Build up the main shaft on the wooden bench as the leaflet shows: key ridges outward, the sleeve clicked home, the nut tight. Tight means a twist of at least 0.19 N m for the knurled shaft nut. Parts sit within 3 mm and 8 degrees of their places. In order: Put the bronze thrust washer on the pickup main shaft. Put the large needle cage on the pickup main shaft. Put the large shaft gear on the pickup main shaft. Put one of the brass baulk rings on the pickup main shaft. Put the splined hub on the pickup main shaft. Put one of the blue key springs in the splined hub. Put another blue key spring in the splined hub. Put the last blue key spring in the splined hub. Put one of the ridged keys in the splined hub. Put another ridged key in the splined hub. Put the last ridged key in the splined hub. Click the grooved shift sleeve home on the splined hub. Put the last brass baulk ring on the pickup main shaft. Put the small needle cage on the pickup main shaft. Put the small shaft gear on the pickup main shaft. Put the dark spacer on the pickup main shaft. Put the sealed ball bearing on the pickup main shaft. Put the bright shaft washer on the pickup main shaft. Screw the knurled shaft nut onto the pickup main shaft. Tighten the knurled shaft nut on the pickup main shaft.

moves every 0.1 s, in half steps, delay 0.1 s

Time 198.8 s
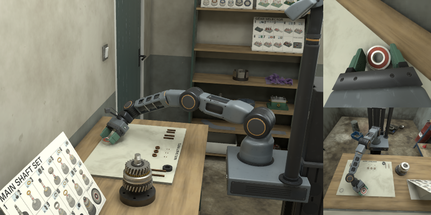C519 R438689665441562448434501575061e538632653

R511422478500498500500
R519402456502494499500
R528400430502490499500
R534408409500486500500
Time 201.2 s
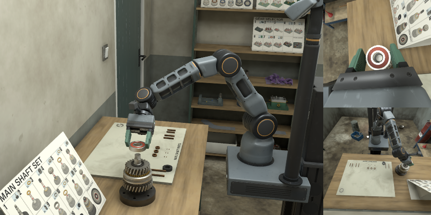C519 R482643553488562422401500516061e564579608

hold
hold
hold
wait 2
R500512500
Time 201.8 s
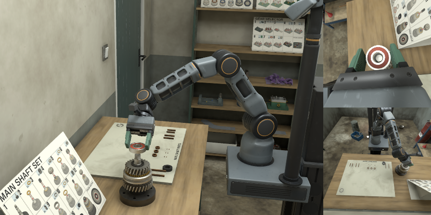C519 R482644553488562422401500516061e563579608

R501526502
R501536502
R501534502
R500532500
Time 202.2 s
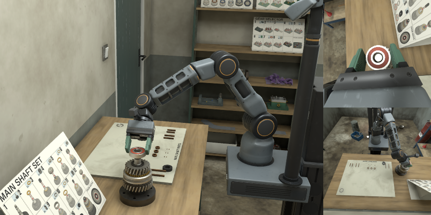C519 R482650553488562422401500516061e562580608

R500528500
R500522500
R501518502
R501510502
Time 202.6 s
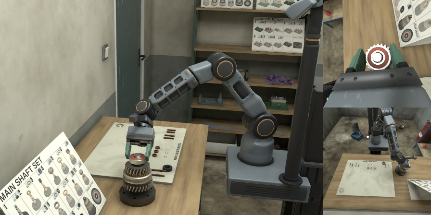C519 R482655553488562422401500516061e559582607

R501504502
R501500502
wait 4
R500500500500500500513
hold
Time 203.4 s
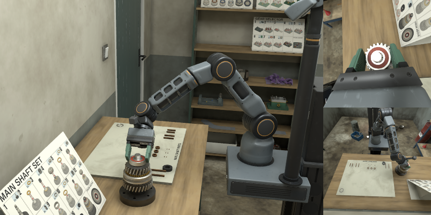C519 R482657553488562422401500516061e559583607

hold
hold
hold
hold
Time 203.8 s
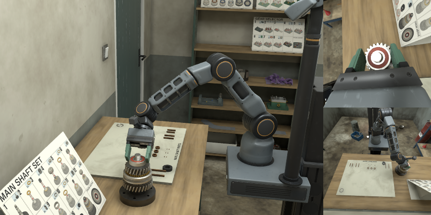C519 R482657553488562422401500516067e559583607

hold
hold
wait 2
R502494514
R504486531
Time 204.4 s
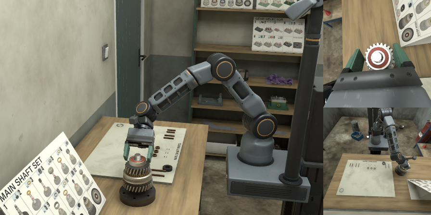C519 R482657553488562422401500516074e559583607

R504476559
R503472583500502500480
R494474608500510500500
R485484623500516500500
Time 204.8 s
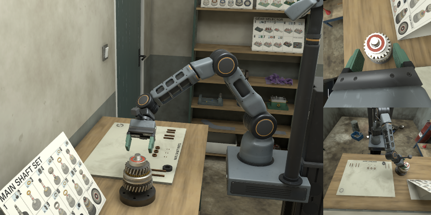C519 R483652566486562422402500517074e562580612

R476494628499522498500
R472500628500528500500
R470504629500534500500
R468506629502540499500
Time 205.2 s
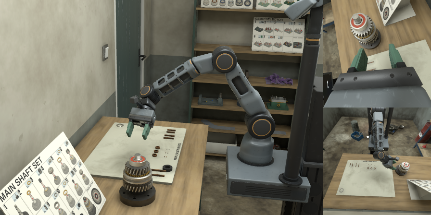C519 R478650593473561426406500534054e564578621

R466508630502544499500
R464510631500546500500
R464512629500550500500
R462514630502552499500
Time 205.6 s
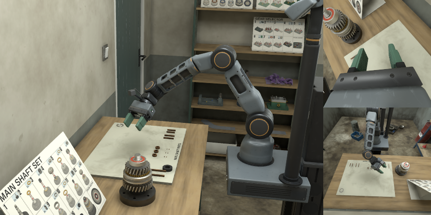C519 R472652620452561437421501561054e565578629

R463514632502554499500
R465516633500554500500
R464518631501554502500
R464518631501552502500
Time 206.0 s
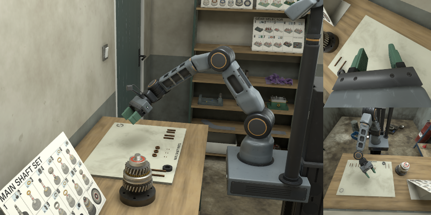C519 R465655647433562459449501586054e564581636

R464520631502550499500
R465522633502550499500
R464524631500546500500
R466526630501544502500
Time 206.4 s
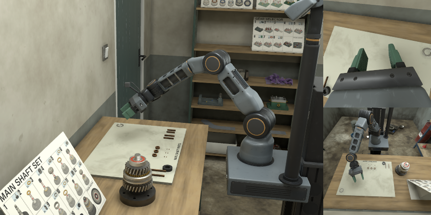C519 R458659674423562485482500598054e560586643

R465530628501538502500
R467532626502534499500
R466536624502528499500
R468540619501520502500
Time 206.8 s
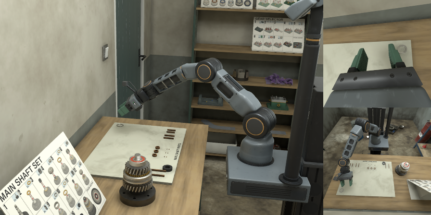C519 R451665701422562505507500600054e554597653

R473548604501514502500
R476550585
R484544552
R493534525
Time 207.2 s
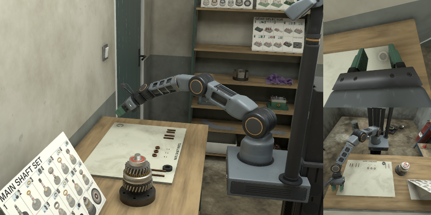C519 R446675721423562512515500599054e548617663

R496518506
hold
R497502499
hold
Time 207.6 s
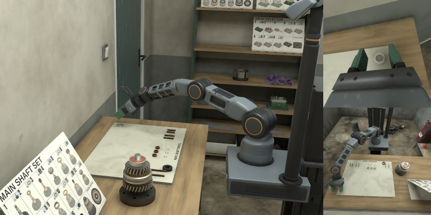C519 R446678723422562512515500599054e547624665

hold
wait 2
R500512500
R499526498
R497546499
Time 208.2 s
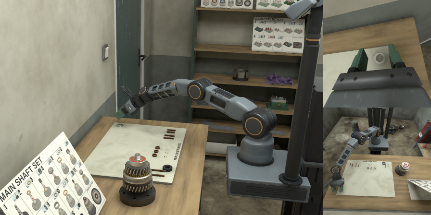C519 R446679722422562512515500599054e547624665

R497556497
R499550498
R499532498
R500514500
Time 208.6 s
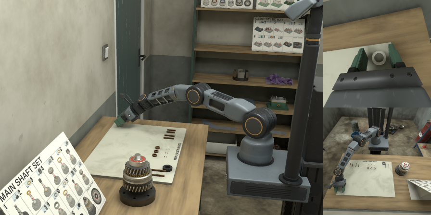C519 R445689722422562512515500599054e546630666

R500506500
hold
hold
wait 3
R500506500499500498460
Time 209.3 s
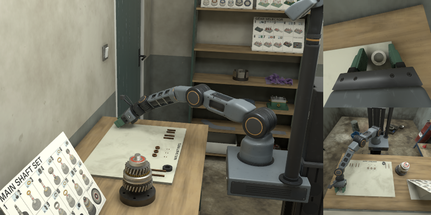C519 R445690722422561512515500599054e546631666

R500506500499500498460
R502506499500500500460
hold
R500506500499500498460
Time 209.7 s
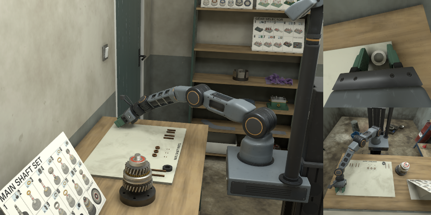C519 R445690722422561512515500599043e546631666

R500506500499500498460
hold
hold
R500500500
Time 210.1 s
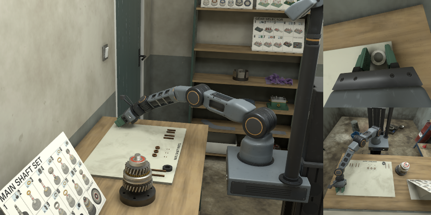C519 R445690722422561512515500599039e546631666

R500486500
R501458493
R504426483
R508412460500494500500
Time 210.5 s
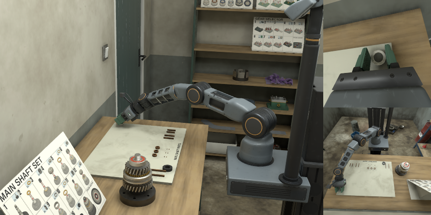C519 R445685721422562512515500599039e546628665

R513414430500488500500
R519422404499484498500
R522432388499478498500
R524444383500472500500
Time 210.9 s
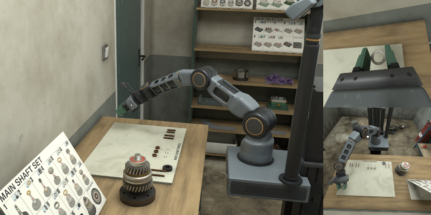C519 R448668706421562506507500600039e550608658

R524452378500466500500
R525454376499462498500
R526458371499460498500
R526462371499456498500
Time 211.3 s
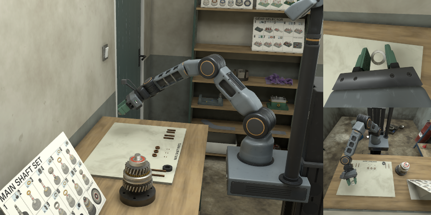C519 R453657681422562487483500599039e556592648

R527466370498454501500
R527468370498452501500
R529468368500450500500
R529470368499450498500
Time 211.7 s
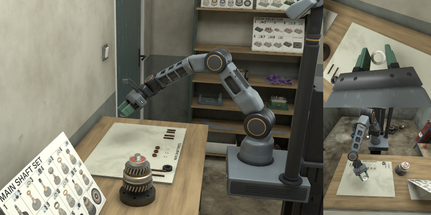C519 R459650654430561463453500588039e561584640

R531472369499450498500
R532476371500450500500
R532478371498450501500
R531478369497452499500
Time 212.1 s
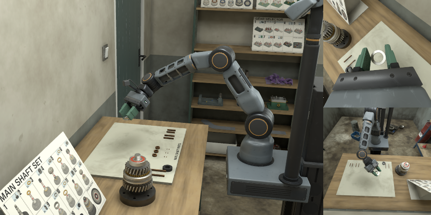C519 R465645627447562442426499567039e564580632

R531480369499454498500
R531482369500456500500
R532484371500460500500
R533488373500464500500
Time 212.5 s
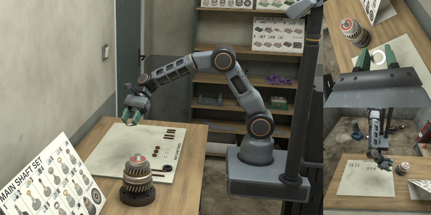C519 R471641600468562428409500541039e564578625

R533490373498470501500
R530494371497474499500
R530498371499480498500
R527506379500486500500
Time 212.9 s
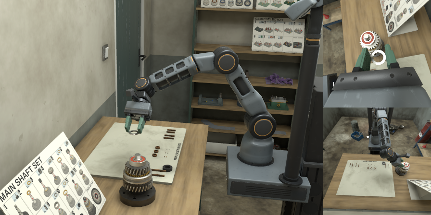C519 R477639574484562423402501521039e564578617

R526516393500492500500
R517524420
R508528456
R502522484498500501500
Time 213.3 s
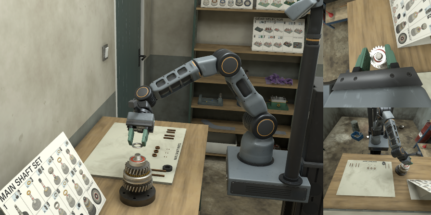C519 R482643554488562422401501516039e564579609

R501512497
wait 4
R500500500
hold
hold
R501510502
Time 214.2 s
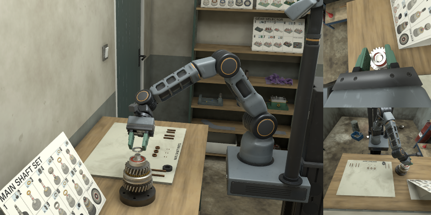C519 R482645553488561422401500516039e563580608

R501522502
R501534502
R500536500
R500530500
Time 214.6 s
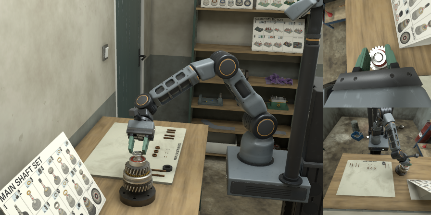C519 R482650553488561422401501516039e562581608

R500518500
R500508500
hold
R500502500
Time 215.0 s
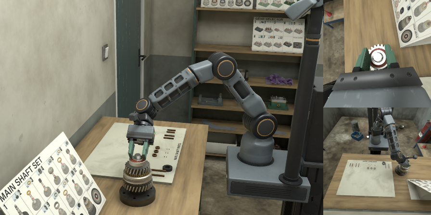C519 R482654553488561422401501516039e560582607

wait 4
R501500502500500500513
hold
hold
R500500500
hold
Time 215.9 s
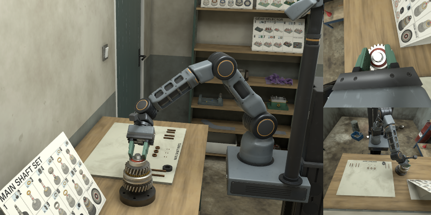C519 R482654553488561422401500516039e560582607

hold
hold
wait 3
R503494512
R505488528503498501500
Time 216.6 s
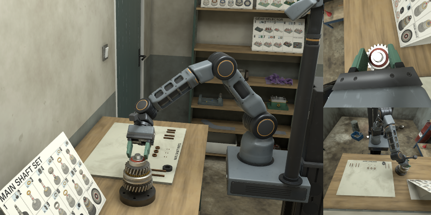C519 R482654553488561422401500516052e560582607

R513480553504488500500
R520478572510474498500
R532492580520450501500
R541510576527430504500
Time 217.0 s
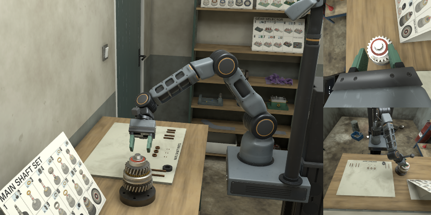C519 R485650562495564423400500507052e562580611

R544524566531418507500
R541526559532414509504
R536526552529414514500
R532528547527416519500
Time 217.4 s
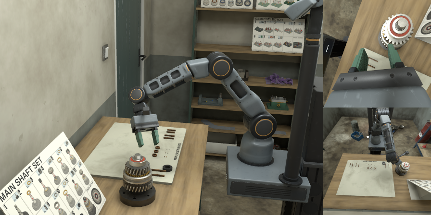C519 R493653577527579444411499455052e558583612

R529530546522416523500
R529530544519414527500
R525530542516414530500
R525530540513416532500
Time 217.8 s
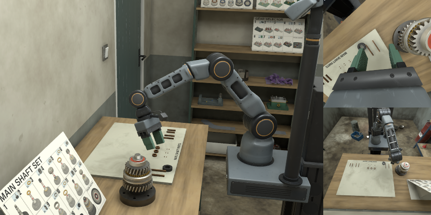C519 R500660587537591479452499412056e558583609

R522532539506416532500
R522534539500416532500
R524540538496418532500
R526546537492424529500
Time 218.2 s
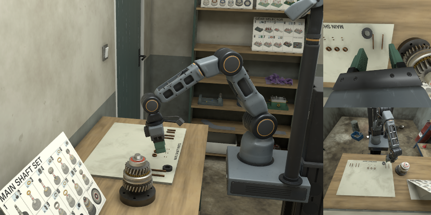C519 R504666595520598501511499401056e567577609

R528554536492436523500
R526560533492450516500
R517550521496472510500
R508536510
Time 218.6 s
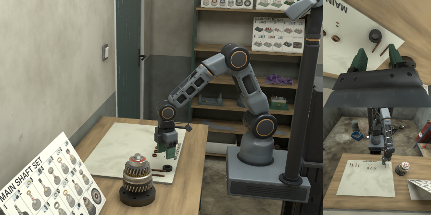C519 R510678602502600501555499417056e573573612

R503518501500498500500
R502508499
R500502500
hold
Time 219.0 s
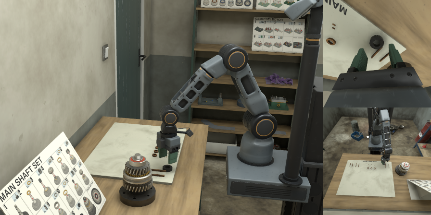C519 R511682603500600500559500419056e571574612

hold
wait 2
R501510502
R501524502
R501540502
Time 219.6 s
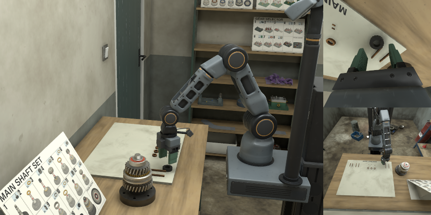C519 R511683603500600500559500419056e571574612

R501548502
R503542503
R501528502
R500512500
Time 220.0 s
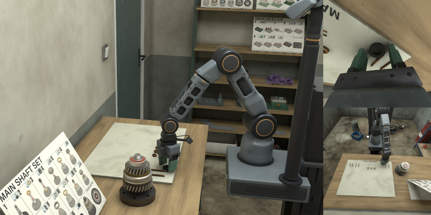C519 R512692603501600500559500419056e565578611

R500506500
hold
hold
hold
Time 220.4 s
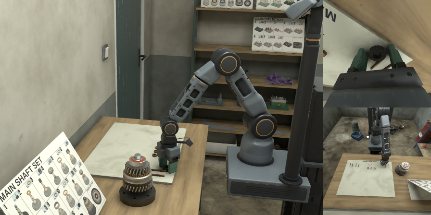C519 R512694604500600500559500419056e564579611

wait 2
R500500500500500500460
R500500500500500500460
R500500500500500500460
R500500500500500500460
R500500500500500500460
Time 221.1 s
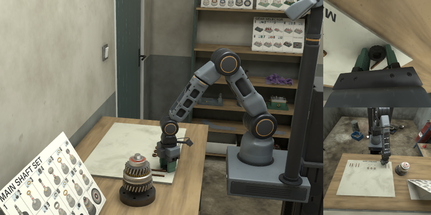C519 R512694604500600500559500419041e564579611

hold
R500492500
R500476500
R496450495500488500500
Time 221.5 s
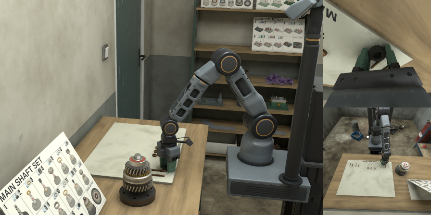C519 R512693603500600500559500419040e564578611

R491424484500470500500
R484410472500446500500
R479414463500426500500
R475426460500414500500
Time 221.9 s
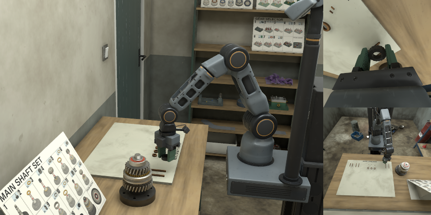C519 R509677600500600500579500438040e572574611

R475438458500408500500
R475446458500406500500
R475454458500408500500
R475458458500408500500
